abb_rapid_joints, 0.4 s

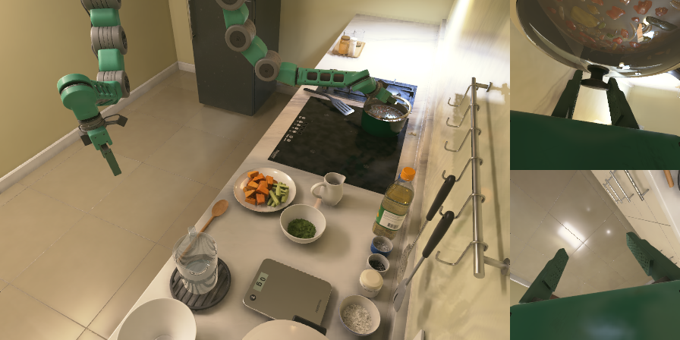R joints -3 21 8 91 111 165 172, 519 -183 231, 3 10 -99, 87 49 7, 104. L joints 73 9 22 61 124 57 -143, 85 922 150, -27 79 -55, -94 -33 -1, 41. Torso joints 591. Base. Camera 1364 188 921, -74 7 -67, 9 100 1
T_ROB_R: MoveAbsJ [-3.2,20.8,8.5,90.9,111.5,164.6,171.8], vmax, fine, tool0;
T_ROB_R: g_MoveTo 104.0;
T_ROB_L: MoveAbsJ [73.1,9.0,21.9,60.8,124.0,56.8,-143.3], vmax, fine, tool0;
T_ROB_L: g_MoveTo 40.6;
Set_torso [591.3];
Set_base [0.0,0.0,0.0];

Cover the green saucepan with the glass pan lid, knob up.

T_ROB_L: MoveAbsJ [72.7,8.4,22.6,61.0,124.7,58.9,-144.9], vmax, fine, tool0;
T_ROB_L: g_MoveTo 31.4;
Set_base [0.1,0.0,0.0];
